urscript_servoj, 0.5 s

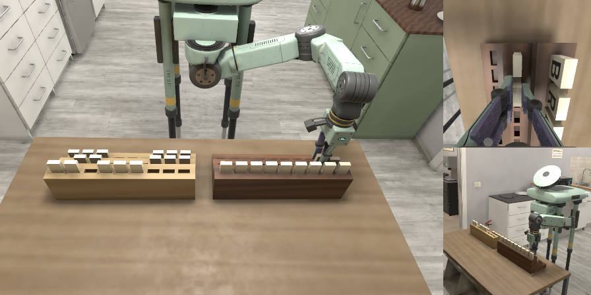R joints -93 107 76 96 71 102 83, 592 335 106, 0 0 -100, 100 0 0, 11. Torso joints 572. Base. Camera 1135 -19 742, -67 8 -74, 4 100 7
servoj([-1.6267, 1.8746, 1.3211, 1.6703, 1.2382, 1.7791, 1.4502])
rq_move(231)
set_torso([0.572])
set_base([0.000, 0.000, 0.0000])

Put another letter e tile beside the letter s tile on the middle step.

servoj([-1.6336, 1.8715, 1.3450, 1.6868, 1.2412, 1.7514, 1.4498])
rq_move(254)
